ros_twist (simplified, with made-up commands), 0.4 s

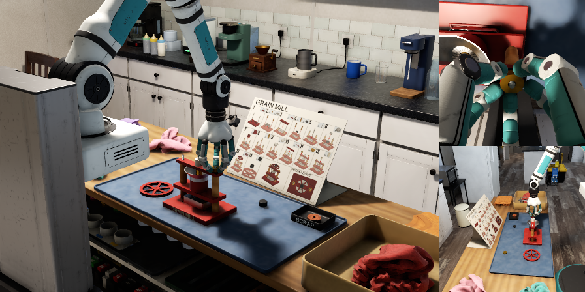R 509 -27 175, -1 0 -100, -83 -56 1, 26, tips 0 -21 146, 19 -10 146, 15 15 146, -14 16 146, -20 -3 146. Base. Camera -710 -1021 804, 73 59 -34, 63 -78 0

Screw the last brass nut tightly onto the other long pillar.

twist: {linear: {x: 0.002, y: 0.000, z: 0.008}, angular: {x: 0.00, y: 0.00, z: 0.00}}
gripper: {position: 0.037}
thumb: {thumb_x: 0.000, thumb_y: -0.005, thumb_z: 0.002}
index: {index_x: 0.009, index_y: 0.005, index_z: 0.002}
middle: {middle_x: 0.000, middle_y: 0.012, middle_z: 0.003}
ring: {ring_x: -0.002, ring_y: 0.010, ring_z: 0.003}
little: {little_x: -0.010, little_y: -0.008, little_z: 0.002}
cmd_vel: {linear: {x: 0.000, y: 0.000}, angular: {z: 0.000}}
